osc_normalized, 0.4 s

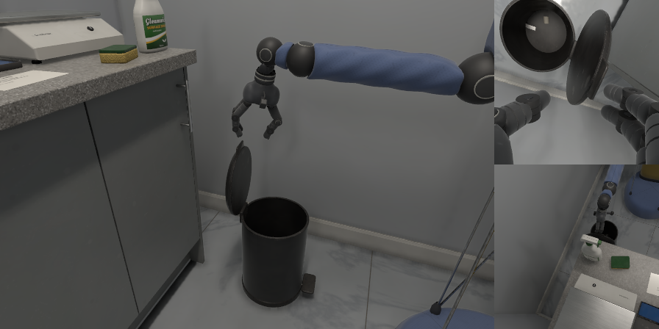R 760 -323 664, 21 -12 -97, 93 32 17, 68, tips 0 -46 177, 15 45 178, -15 45 178. Camera 463 592 1060, 29 -83 -48, -94 -33 0

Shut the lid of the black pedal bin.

[0.258, 0.015, -0.217, 0.027, 0.021, -0.025, 0.10, 0.000, 0.000, 0.000, 0.000, 0.000, 0.000, 0.000, 0.000, 0.000]
